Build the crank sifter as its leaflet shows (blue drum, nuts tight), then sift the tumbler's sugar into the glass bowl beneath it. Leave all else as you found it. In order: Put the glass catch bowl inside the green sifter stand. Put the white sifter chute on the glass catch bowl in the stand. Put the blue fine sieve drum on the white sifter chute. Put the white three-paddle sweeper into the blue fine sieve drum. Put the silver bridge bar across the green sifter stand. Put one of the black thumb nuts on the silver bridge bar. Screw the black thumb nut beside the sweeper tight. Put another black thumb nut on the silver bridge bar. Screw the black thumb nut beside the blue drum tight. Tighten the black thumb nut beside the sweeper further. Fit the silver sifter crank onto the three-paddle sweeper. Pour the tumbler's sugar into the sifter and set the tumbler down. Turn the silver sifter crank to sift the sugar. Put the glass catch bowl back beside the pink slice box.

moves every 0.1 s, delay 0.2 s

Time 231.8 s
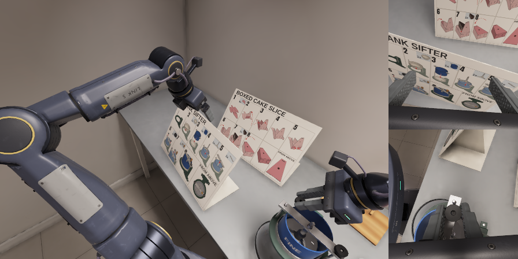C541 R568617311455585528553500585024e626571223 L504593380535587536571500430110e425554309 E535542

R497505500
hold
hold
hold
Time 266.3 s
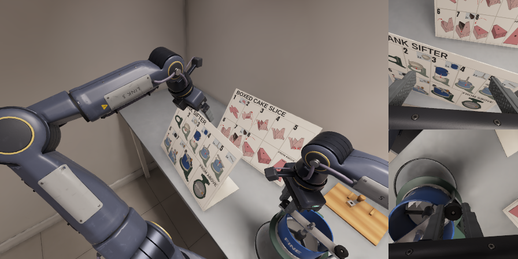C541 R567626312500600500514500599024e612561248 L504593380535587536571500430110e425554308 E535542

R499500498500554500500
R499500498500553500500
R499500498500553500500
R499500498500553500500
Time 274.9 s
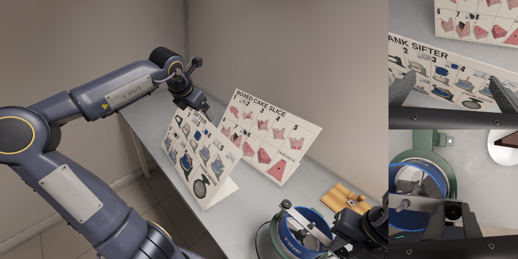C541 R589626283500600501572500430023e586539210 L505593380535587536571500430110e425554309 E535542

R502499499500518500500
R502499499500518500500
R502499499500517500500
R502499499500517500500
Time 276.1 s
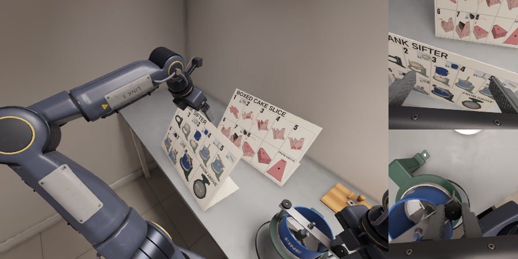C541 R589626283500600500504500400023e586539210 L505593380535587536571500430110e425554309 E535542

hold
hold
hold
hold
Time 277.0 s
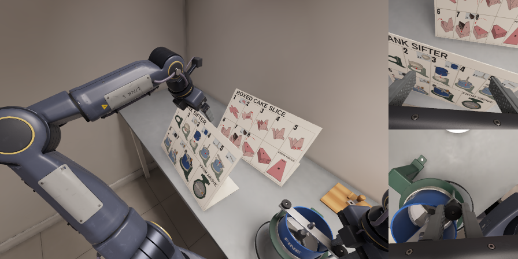C541 R589626283500600501487501401025e585539210 L505593380535587536571500430110e425554309 E535542

R501499498500523501500
R500499498500515500500
R499499498500506500500
hold
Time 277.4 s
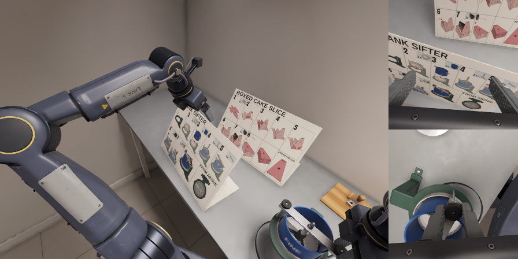C541 R589626283500600500457500409025e585539210 L505593380535587536571500429110e425554309 E535542

hold
R499499499500500500513
hold
hold
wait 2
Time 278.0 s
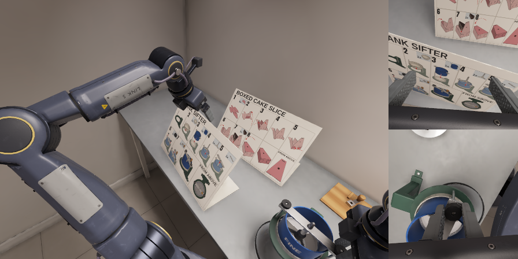C541 R589626283500600500456500410025e585539210 L504593380535587536571500430110e425554309 E535542

R500500499
R500498499500489500500
R500493498500468500500
R500489499500454500500
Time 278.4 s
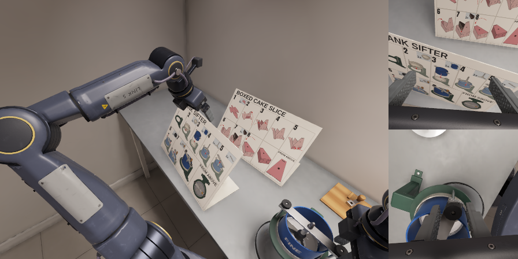C541 R589626283500600500462500408038e585539210 L505593380535587536571500430110e425554309 E535542

R500489499500450500500
R500489499501448500500
R500489499501448500500
R500490498500449500500
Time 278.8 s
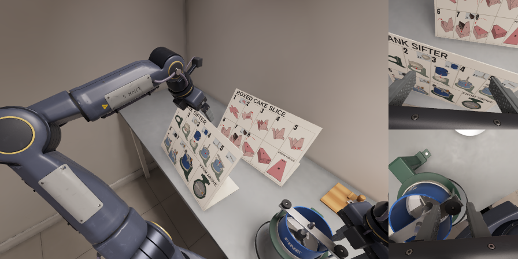C541 R589622283500600500532501405038e584538209 L505593380535587536571500430110e425554309 E535542

R500490498500450500500
R496483505502463498523
R489471516505487496500
R482468527508505494532
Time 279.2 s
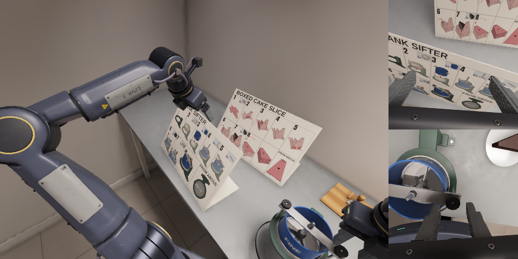C541 R588616284500600501585500448038e583538208 L505593380535587536571500430110e425554309 E535542

R476473536510512493500
R479483531508510495500
R490493515504505498500
hold
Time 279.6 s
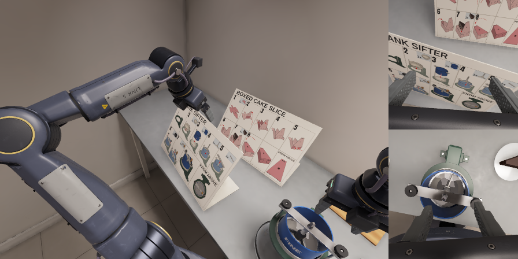C541 R580605297510599512579500439070e586539213 L505593380535587536571500430110e425554309 E535542

hold
hold
hold
hold
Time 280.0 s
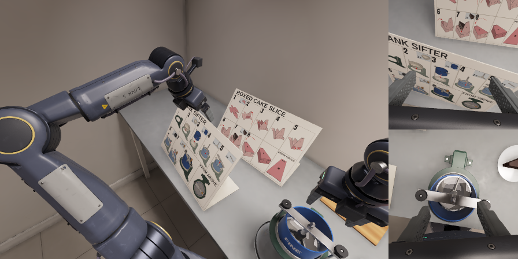C541 R579605298510599513578500438070e586539214 L505593380535587536571500430110e425554309 E535542

R516512506501503498497
R533524515503507496495e516506515
R540529518503508496500
R540529518503508495494
R540528518504509495500
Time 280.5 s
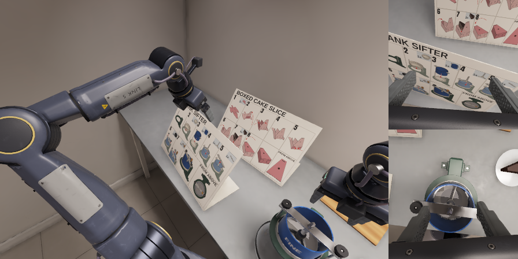C541 R588611303515598515574499433065e592541219 L505593380535587536571500429110e425554309 E535542

R540528518504509495497
R540528517504508495500
R540528518503508495497
R539527518503508495500
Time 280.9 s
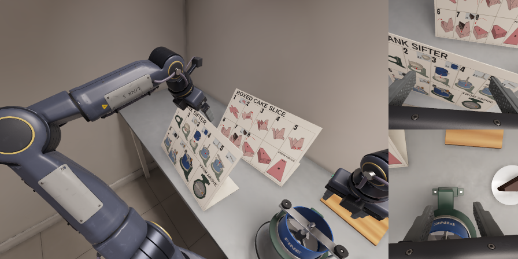C541 R606624311523596516565497424059e599545228 L505593380535587536571500430110e425554309 E535542

R539527518504508495500
R540528517504509495500
R541529518504509495500
R540528518504508495500
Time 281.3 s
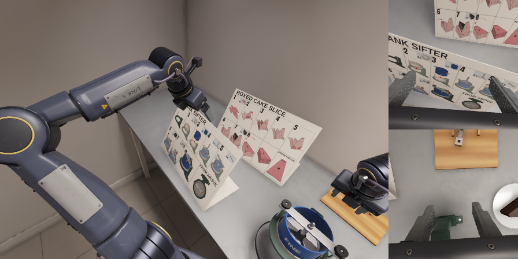C541 R623637319531593517555497417056e606552238 L504593380535587536571500430110e425554308 E535542

R540528518503508495500
R540527518503509495500
R540528518504509495500
R540528517504508495500
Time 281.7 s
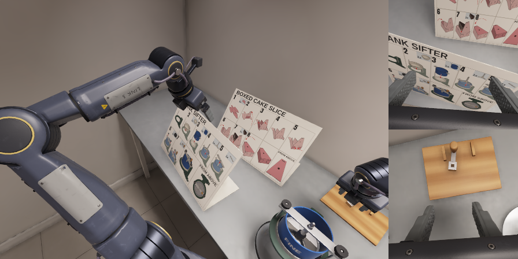C541 R640649328539590517544497410056e612562250 L504593380535587536571500429110e425554308 E535542

R538526516503508495500
R524516510502505497500
hold
R501498499
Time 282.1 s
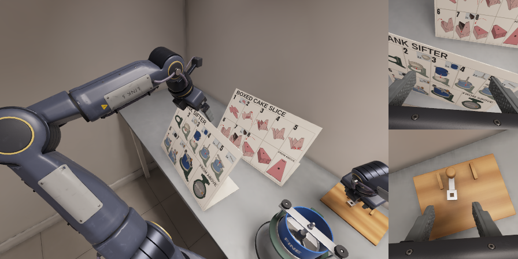C541 R656661335547587515533499406056e616572259 L504593379535587536571500430110e424554308 E535542

hold
R501501500501500500478
R508513503
R514524505
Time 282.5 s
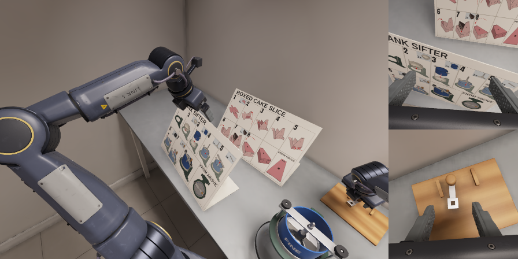C541 R657661335547587516533499406056e616572259 L504593379535587536571500430110e425554308 E535542

R511525503
R505520501
R501514500501499499500
R500510499
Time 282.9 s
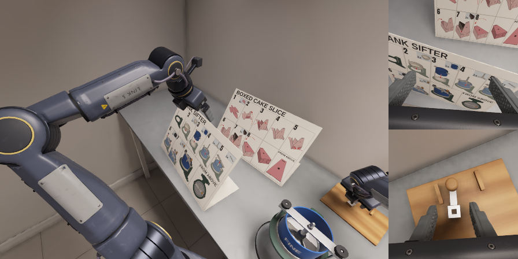C541 R661671337547587516533500405034e618580262 L504593379535587536571500429110e424554308 E535542

R499508499
R499507499
hold
R500500499
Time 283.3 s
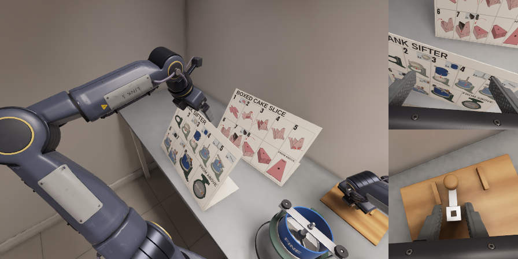C541 R661675337547586517533500406034e619581263 L504593379535587536571500430110e424554308 E535542

hold
hold
R500499499500500500466
hold
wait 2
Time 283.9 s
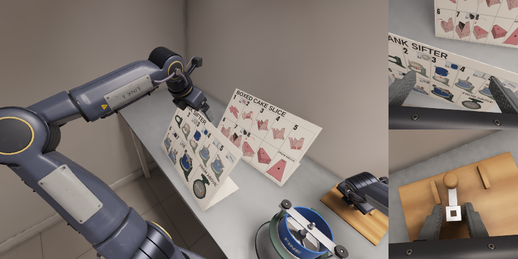C541 R661676337547586517533500406034e619582263 L504593379535587536571500430110e424554308 E535542

hold
hold
R499496499
R497490499
R495481498500501500500
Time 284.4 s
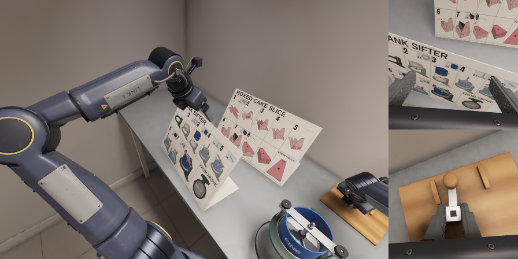C541 R661676337547586517533500406021e619581263 L504593379535587536571500430110e424554308 E535542

R493473496500502500500
R485467493500503500500
R474464490500504500500
R464465487500505500500
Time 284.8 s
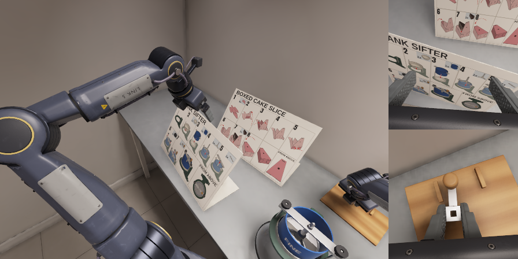C541 R658667336548586516532500405021e616574260 L504593379535587536571500430110e424554308 E535542

R461468486500506501500
R460469486500506501500
R459470485499506500500
R459471484499506500500e485480489
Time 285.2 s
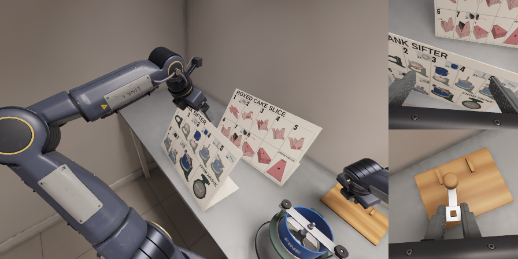C541 R643652331549586513524501403021e609561255 L504593379535587536571500430110e425554308 E535542

R457472484500506500500
R458473484500505500500
R456472484499505500500
R457473484499506501500
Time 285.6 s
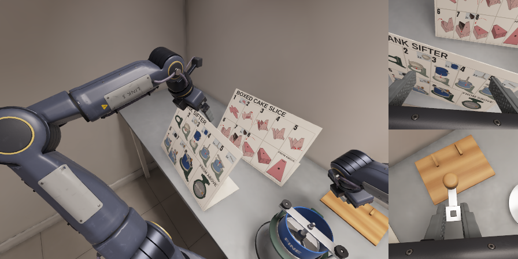C541 R625640325550586509516501401021e601552249 L504593380535587536571500430110e425554308 E535542

R457474485500506501500
R456474484500506500500
R455474484499506500500
R456475484499506500500
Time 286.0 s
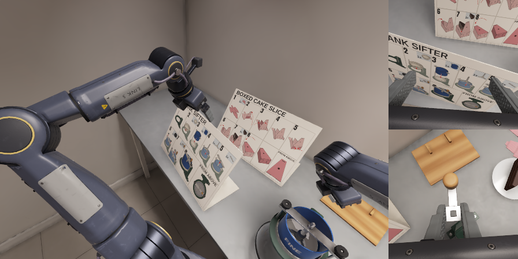C541 R607629319550587505508501400021e594546245 L504593380535587535571500430110e425554308 E535542

R455476484500505500500
R455478483500505500500
R454479483500506501500
R465485487499505501500
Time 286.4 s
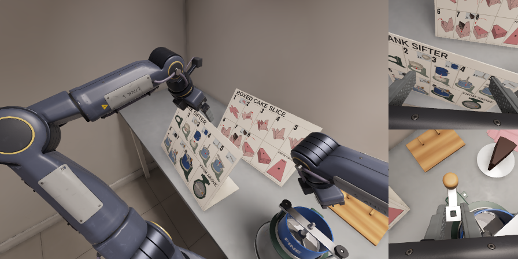C541 R588618312551586501500501400021e587542243 L504593380535587535571500430110e425554308 E535542

R482493493
hold
R501500499500500500500
hold
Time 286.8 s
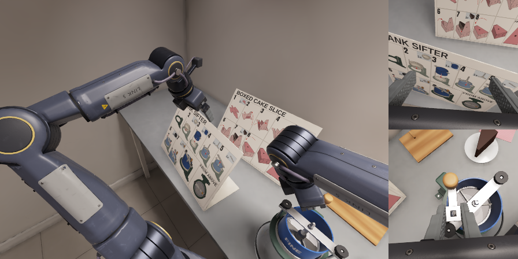C541 R576613308550587498495500400021e584541244 L505593380535587535571500430110e425554309 E535542

R503501490
R507504477500499500500
R509506472
R507506477500499500500
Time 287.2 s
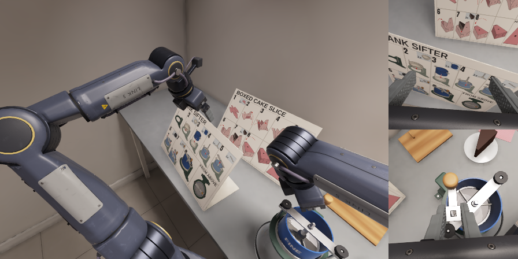C541 R577614305550586498495500400021e585540239 L505593380535587535571500429110e425554308 E535542

R505506486500499500500
R503506493
R501505496
R500501497
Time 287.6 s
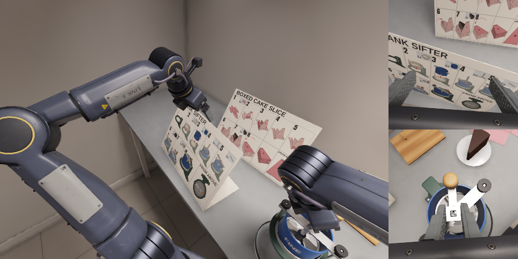C541 R580617298550587499497500400021e585539234 L505593380535587535571500430110e425554309 E535542

hold
hold
hold
R500500499
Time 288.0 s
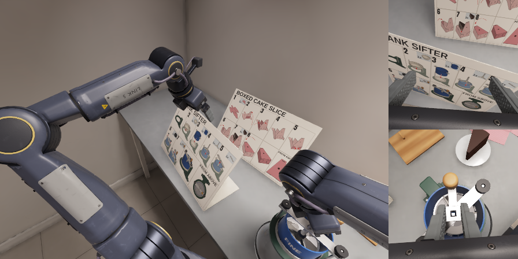C541 R580618297550587499497500400021e585539233 L505593380535587536571500430110e425554309 E535542

R500502499
R499504499
R499504499
R500505499
R500505499
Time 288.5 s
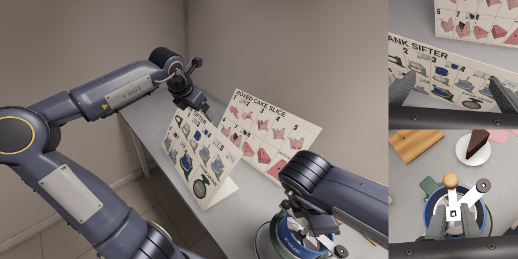C541 R580619297550587498497500400021e585539234 L505593380535587536571500430110e425554309 E535542

R500505498
R500505498
R500505499
R500505499
